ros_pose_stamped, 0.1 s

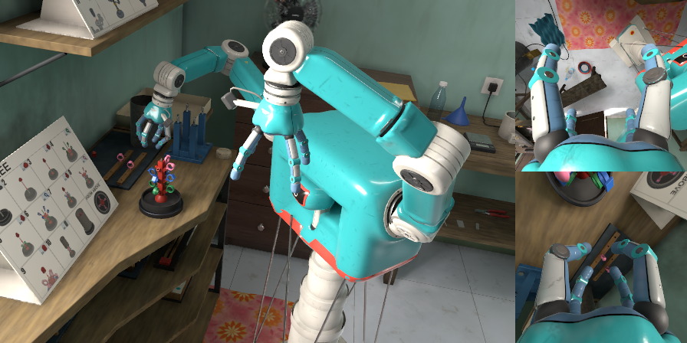R 385 -469 982, 25 -6 -97, 61 -77 21, 42, tips 0 -27 123, 28 0 123, 0 28 123, -28 0 123. L 413 204 1260, 0 0 -100, 0 -100 0, 126, tips 0 73 123, 73 0 123, 0 -73 123, -73 0 123. Base. Camera 864 817 1679, -49 -72 -49, -85 51 10
right_pose: {position: {x: 0.3846, y: -0.4694, z: 0.9822}, orientation: {x: 0.934, y: 0.334, z: 0.109, w: 0.071}}
right_gripper: {position: 0.0418}
right_thumb: {thumb_x: 0.0000, thumb_y: -0.0275, thumb_z: 0.1233}
right_index: {index_x: 0.0277, index_y: 0.0000, index_z: 0.1229}
right_middle: {middle_x: 0.0000, middle_y: 0.0277, middle_z: 0.1230}
right_ring: {ring_x: -0.0277, ring_y: 0.0000, ring_z: 0.1233}
left_pose: {position: {x: 0.4125, y: 0.2037, z: 1.2603}, orientation: {x: 1.000, y: -0.001, z: -0.001, w: 0.002}}
left_gripper: {position: 0.1261}
left_thumb: {thumb_x: 0.0000, thumb_y: 0.0727, thumb_z: 0.1231}
left_index: {index_x: 0.0728, index_y: 0.0000, index_z: 0.1231}
left_middle: {middle_x: 0.0000, middle_y: -0.0728, middle_z: 0.1231}
left_ring: {ring_x: -0.0728, ring_y: 0.0000, ring_z: 0.1231}
base: {forward: 0.0000, left: 0.0000, turn_left: 0.000}

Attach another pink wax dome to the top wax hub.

right_pose: {position: {x: 0.3932, y: -0.4984, z: 0.9600}, orientation: {x: 0.872, y: 0.467, z: 0.089, w: 0.115}}
right_gripper: {position: 0.0419}
right_thumb: {thumb_x: 0.0000, thumb_y: -0.0276, thumb_z: 0.1233}
right_index: {index_x: 0.0282, index_y: 0.0000, index_z: 0.1229}
right_middle: {middle_x: 0.0000, middle_y: 0.0278, middle_z: 0.1229}
right_ring: {ring_x: -0.0279, ring_y: 0.0000, ring_z: 0.1232}
left_pose: {position: {x: 0.4128, y: 0.2038, z: 1.2602}, orientation: {x: 1.000, y: -0.001, z: -0.001, w: 0.001}}
